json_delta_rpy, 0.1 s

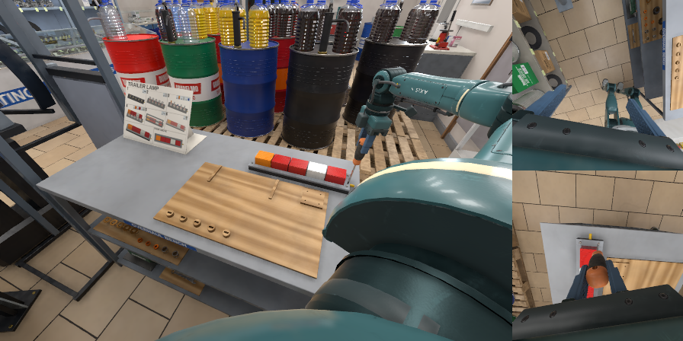R 295 -688 212, 0 -1 -100, -73 69 -1, 31. L 400 361 463, 0 -1 -100, 0 -100 1, 110. Base. Head -40 40. Camera 94 -54 583, 58 -49 -65, -64 -77 0

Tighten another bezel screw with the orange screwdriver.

{"right": {"position": {"x": 6.2, "y": -12.2, "z": 2.2}, "rotation": {"roll": 0.0, "pitch": 0.0, "yaw": 2.9}, "grip": 0.19}}
